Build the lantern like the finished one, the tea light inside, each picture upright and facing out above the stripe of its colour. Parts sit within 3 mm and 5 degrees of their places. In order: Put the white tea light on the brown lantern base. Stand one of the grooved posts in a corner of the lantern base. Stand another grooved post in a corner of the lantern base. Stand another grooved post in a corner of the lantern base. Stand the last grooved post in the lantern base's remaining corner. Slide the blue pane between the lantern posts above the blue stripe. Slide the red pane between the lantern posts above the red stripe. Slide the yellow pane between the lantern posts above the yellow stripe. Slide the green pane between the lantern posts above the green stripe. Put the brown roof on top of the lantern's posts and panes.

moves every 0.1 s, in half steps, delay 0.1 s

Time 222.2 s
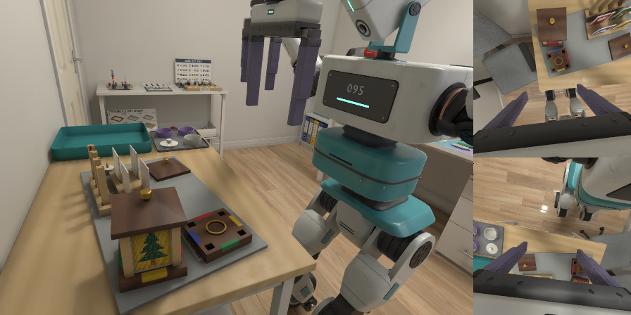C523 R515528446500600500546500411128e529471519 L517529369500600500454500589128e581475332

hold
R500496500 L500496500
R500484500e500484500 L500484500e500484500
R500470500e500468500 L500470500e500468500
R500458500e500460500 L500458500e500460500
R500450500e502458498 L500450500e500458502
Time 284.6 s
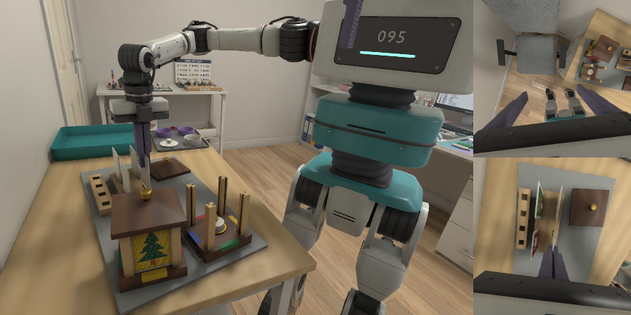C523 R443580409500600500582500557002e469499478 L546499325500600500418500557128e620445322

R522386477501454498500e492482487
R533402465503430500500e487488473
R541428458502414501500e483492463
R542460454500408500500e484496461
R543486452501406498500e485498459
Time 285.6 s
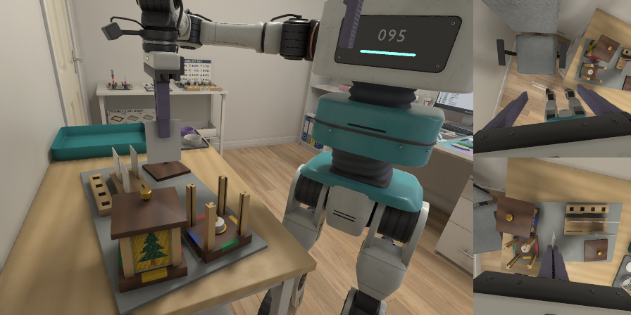C523 R462550389500600501455499589002e464495462 L546499325500600500418500557128e620445322

R543500455500406500500e493502452
R542500454500406500500e492500450
R542500454498408499500e497500450
R543500455498408499500e498500449
R543500455498406499500e499500447
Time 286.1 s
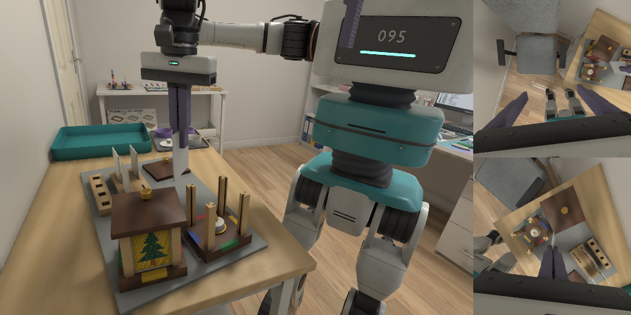C523 R474550376500600501402500520002e462495449 L546499325500600500418500557128e620445322

R542504457500410500500e502500450
R537508460500420500500
R525516473498444499500
R515522486498470499500
R506514495500488500500
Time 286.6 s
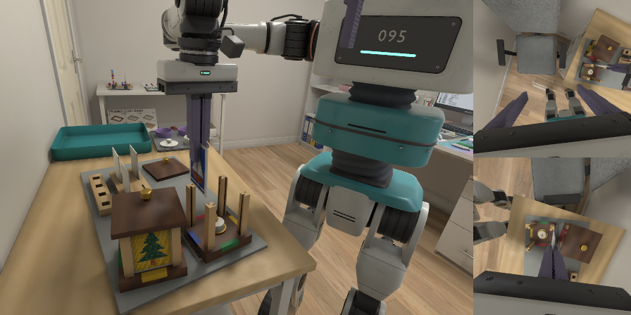C523 R484552365500600500416500446002e463496436 L546499325500600500418500557128e620445322

hold
hold
hold
R499500502
R500504500
R501508498
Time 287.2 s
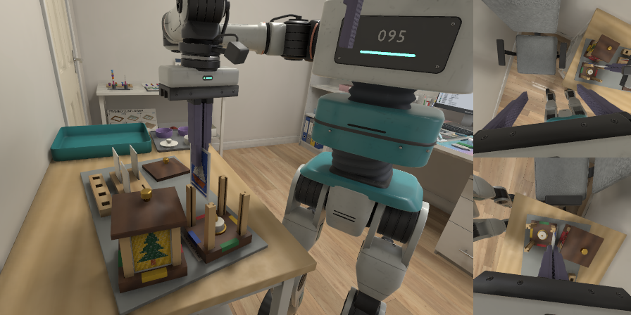C523 R485554364500600500419500442002e463497435 L546499325500600500418500557128e620445322

R501510498500498500500
R500512500
R500512500
R499510502
R500506500
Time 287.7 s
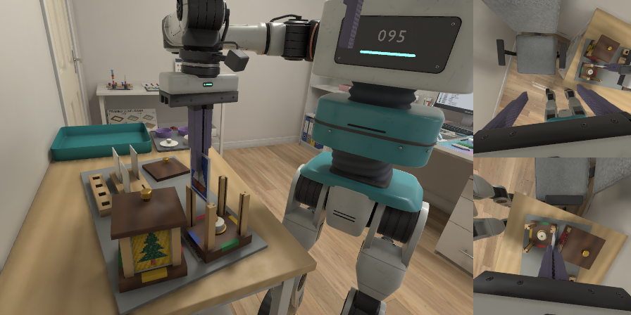C523 R485557364500600500419500441002e463498435 L546499325500600500418500557128e620445322

R500502500
hold
hold
R500506500
R500516500
R500534500
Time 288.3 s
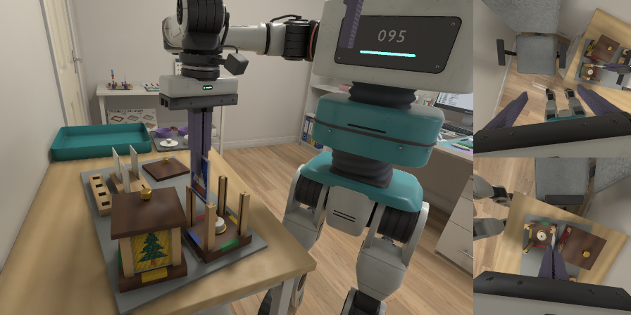C523 R485558364500600500419500441002e463499435 L546499325500600500418500557128e620445322

R500552500
R500562500
R500564500
R500564500
R500558500
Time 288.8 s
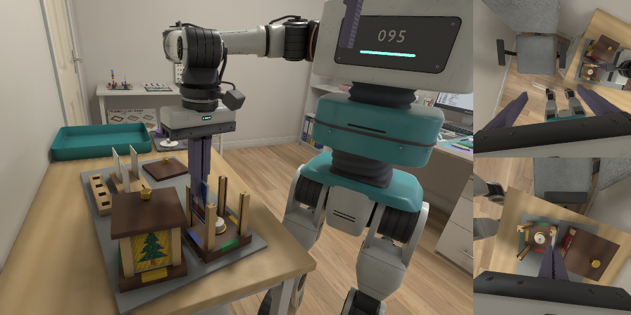C523 R485573364500600501419500441002e463504436 L546499325500600500418500557128e620445322

R500538500
R500520500500500500522
R498508499
R500504500
hold
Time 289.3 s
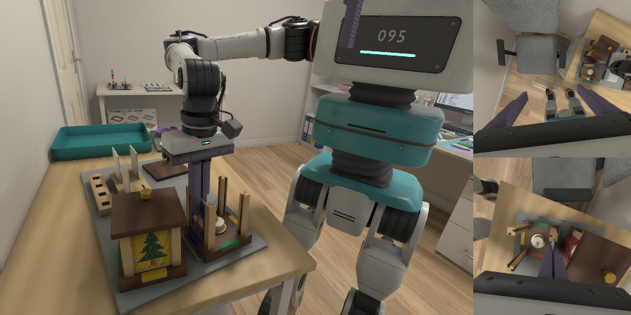C523 R485582364500600500419500441004e464508436 L546499325500600500418500557128e620445322

hold
hold
hold
hold
R500486500
R500468500
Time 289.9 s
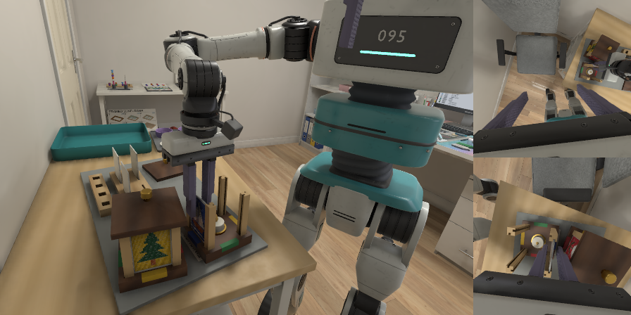C523 R485582364500600500419500441024e464508436 L546499325500600500418500557128e620445322

R499444502
R492430504e494464508
R471446519
R447472538500502500500
R424490556
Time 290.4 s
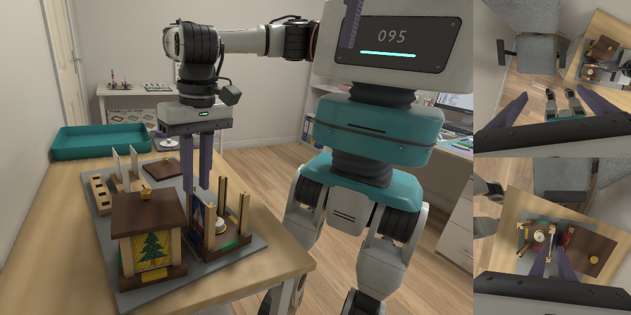C523 R484569365500600500419500441024e463502439 L546499325500600500418500557128e620445322

R408498567
R402500569
R400500571502502501500
R400502571
R402504569500502500500
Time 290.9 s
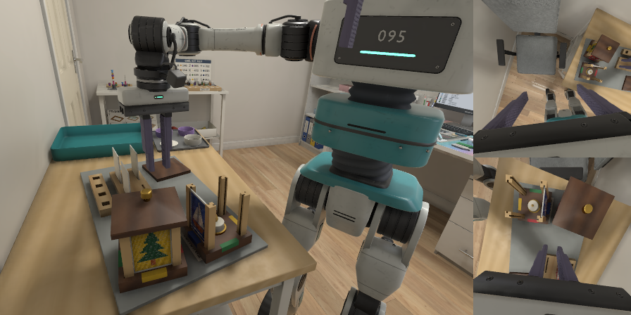C523 R457567384500600500418500442024e463500459 L546499325500600500418500557128e620445322

R406514567
R415526561
R441532543
R468530523500502503500
R486518509
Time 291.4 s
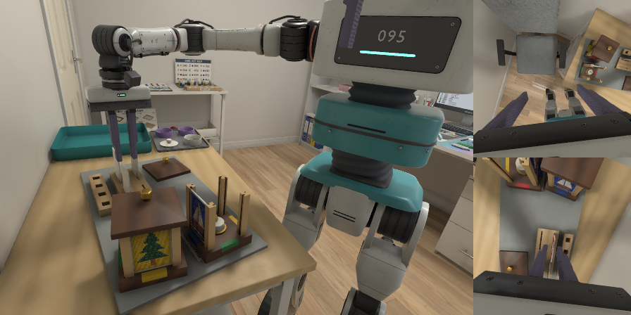C523 R434572401501600500418501443024e465500469 L546499325500600500418500557128e620445322

hold
hold
hold
hold
R501504498
R501512498
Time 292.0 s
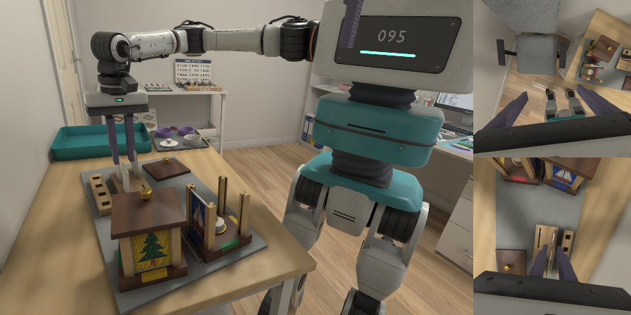C523 R432574402500600500417500444024e465500469 L546499325500600500418500557128e620445322

R500526500
R500540500
R500544500
R500542500
R500530500
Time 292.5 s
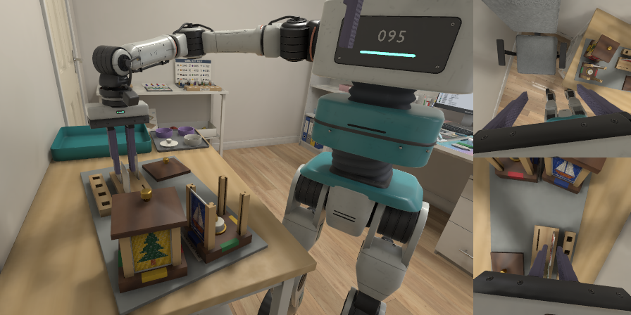C523 R432582402500600500417500444024e465502468 L546499325500600500418500557128e620445322

R500516500
R500506500
hold
hold
R500500500500500500476
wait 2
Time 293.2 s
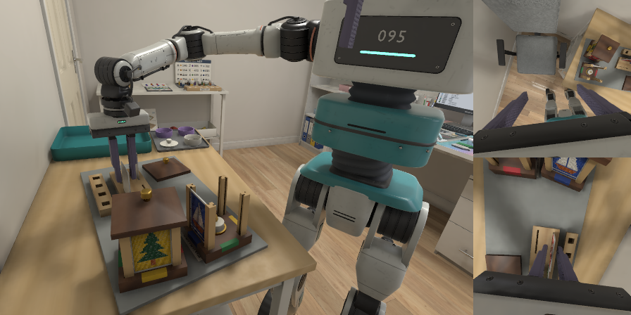C523 R432587402500600500417500444024e465504468 L546499325500600500418500557128e620445322

hold
hold
hold
hold
hold
R500488500
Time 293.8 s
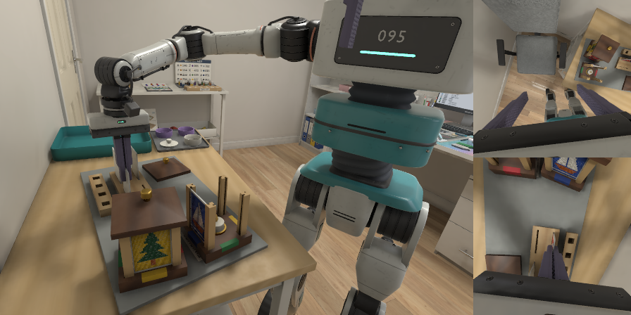C523 R432587402500600500417500444002e465504468 L546499325500600500418500557128e620445322

R501472498500498500500
R508440496500492500500e500478507
R523410492501480498500
R549396481501460498500
R574398470500440500500
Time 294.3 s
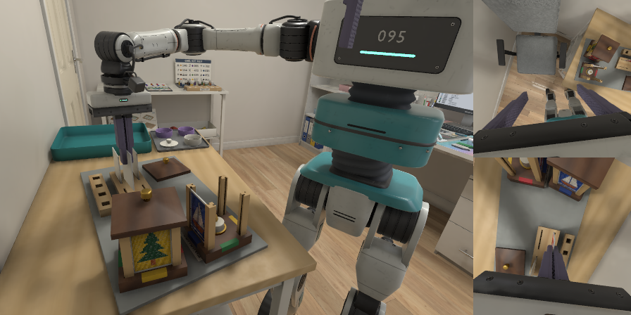C523 R436571400500600500425500434002e465500469 L546499325500600500418500557128e620445322

R592410463500426500500
R603428459501416498500
R608456455501410498500
R610482455501408498500
R612496456501408498500e488496449
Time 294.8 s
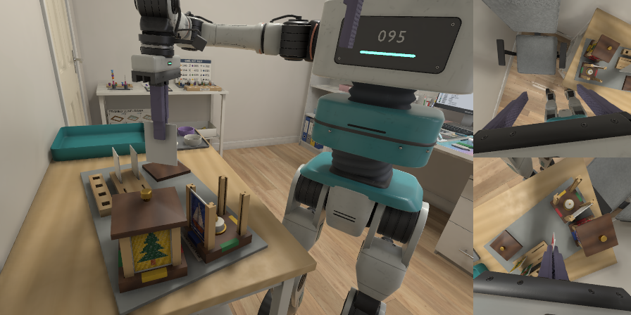C523 R463552389499600499492499400002e464496465 L546499325500600500418500557128e620445322

R608502458501412498500
R591502465501426498500
R566502474501446498500
R536508485498470499500
R514516495498488499500
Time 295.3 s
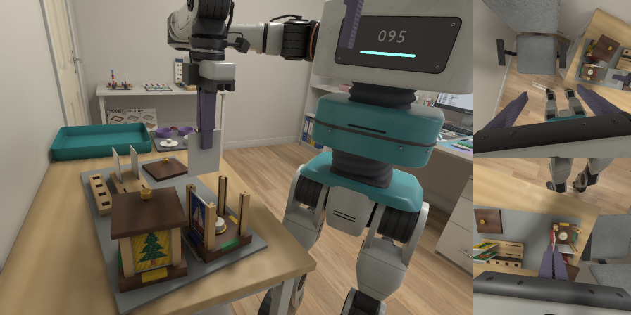C523 R487552380499600500557501418002e462496450 L546499325500600500418500557128e620445322

R503512500
hold
hold
hold
R500504500
R502508501
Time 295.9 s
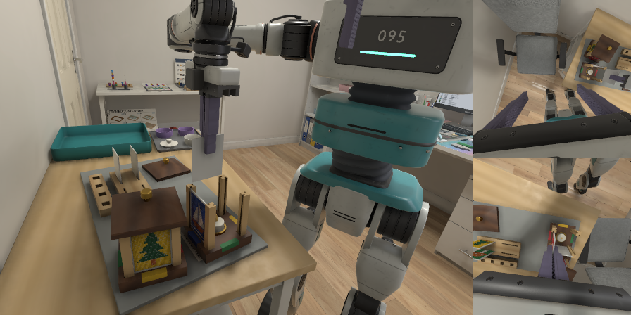C523 R488554380500600500559500419002e462497450 L546499325500600500418500557128e620445322

R502510501
R500510500
R500510500
R500510500
R500508500
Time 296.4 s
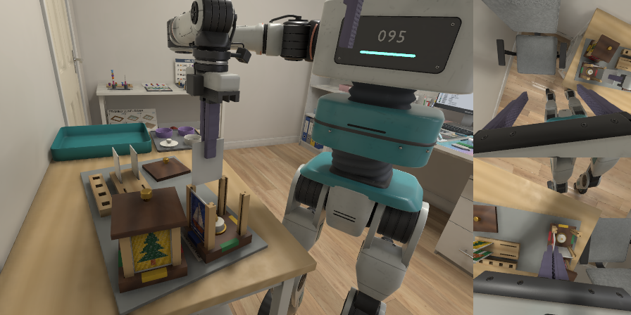C523 R488557380500600500559500419002e462498450 L546499325500600500418500557128e620445322

hold
hold
hold
R500506500
R500514500
R500534500
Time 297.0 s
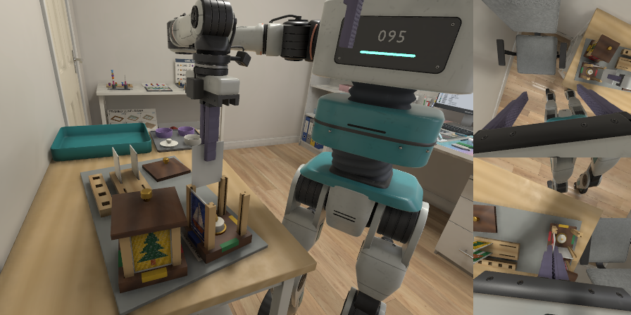C523 R488559380500600500559500419002e462499450 L546499325500600500418500557128e620445322

R500552500
R500562500
R500564500
R500562500
R500558500e500512503
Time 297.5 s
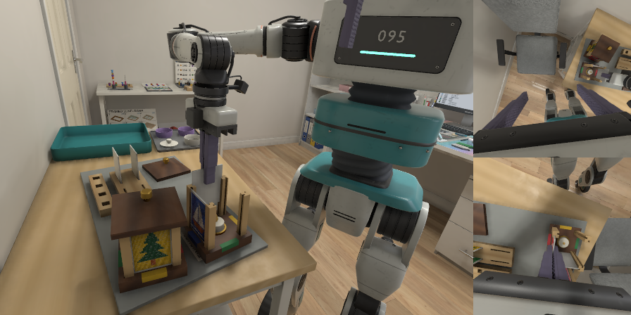C523 R488573380500600500559500419002e463504450 L546499325500600500418500557128e620445322

R500540500
R500520500500500500522
R501508498
hold
R500502500
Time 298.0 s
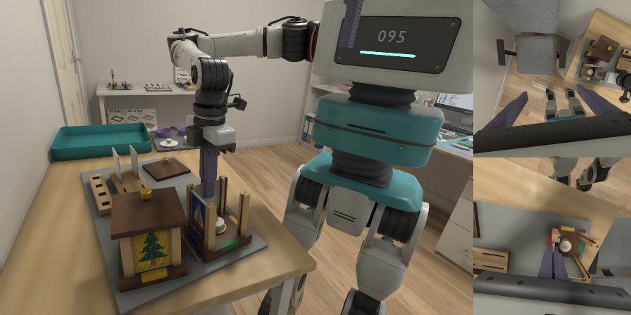C523 R488582380500600500559500419002e463506450 L546498325500600500418500557128e620445322

hold
hold
hold
hold
R500486500
R500470500
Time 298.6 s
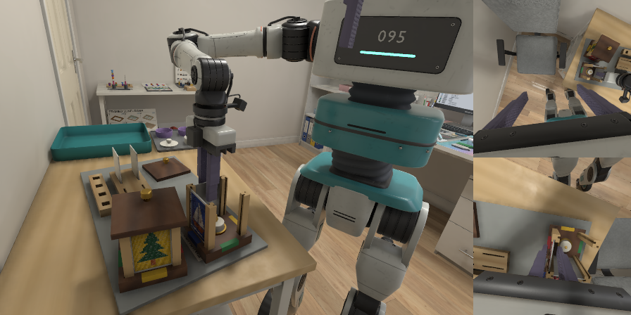C523 R488582380500600500559500419024e463506450 L546499325500600500418500557128e620445322

R500450500
R500440500500502500500
R494454505500506500500
R484478515500512500500
R458492536500530500500
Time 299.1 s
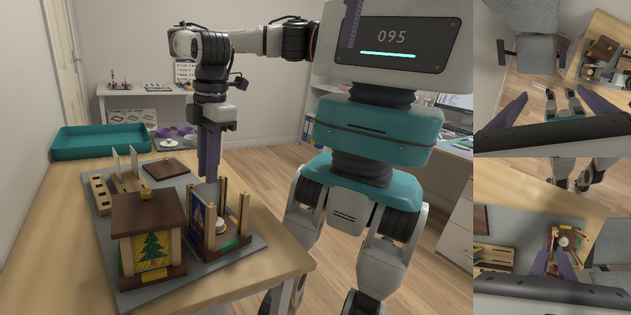C523 R488570380500600500557500418024e462502451 L546499325500600500418500557128e620445322

R434498556501550498500
R420502568501562498500
R412502572500566500500
R410500575500566500500
R411500576500566500500
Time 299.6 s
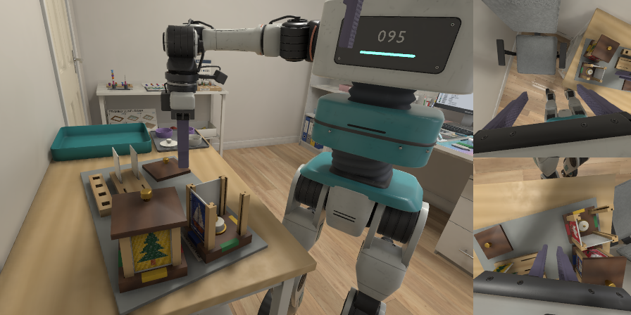C523 R472569394500600500520500402024e466500471 L546499325500600500418500557128e620445322

R411500576502568501500
R410500575502568501500
R411500573500566500500
R413502575500566500500
R415508571502562501500
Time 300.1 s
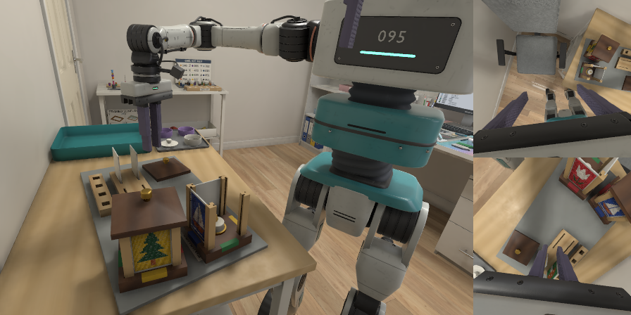C523 R444569417501600500450500413024e473496486 L546499325500600500418500557128e620445322

R424514563502556501500
R448522544500540503500
R473524523500520503500
R491516508502506501500
R497506500502502501500
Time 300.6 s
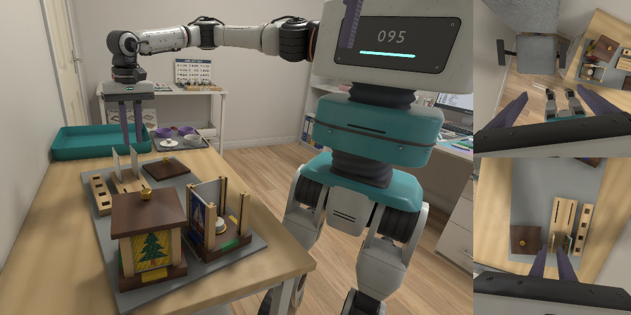C523 R427574431500600500418500443024e474496489 L546499325500600500418500557128e620445322

hold
hold
R500504500
R500512500
R500526500
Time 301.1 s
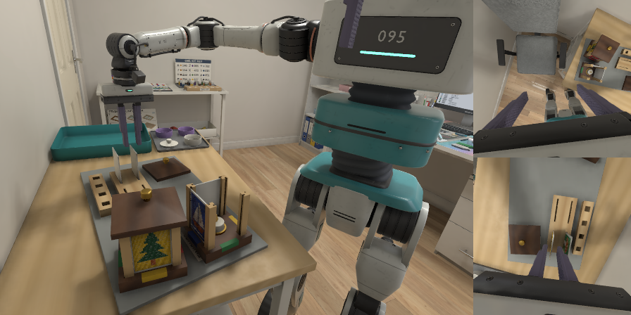C523 R427575431500600500417500444024e474496489 L546499325500600500418500557128e620445322

R500538500
R500544500
R500542500
R500530500
R500516500
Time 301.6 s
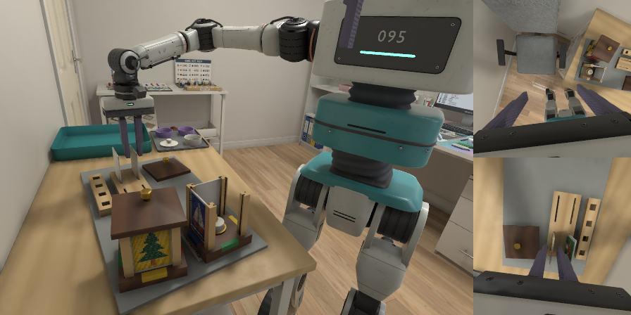C523 R427585432500600500417500444024e473497487 L546499325500600500418500557128e620445322

R500508500
R500502500
hold
R500498500500500500476
hold
R500500500
hold
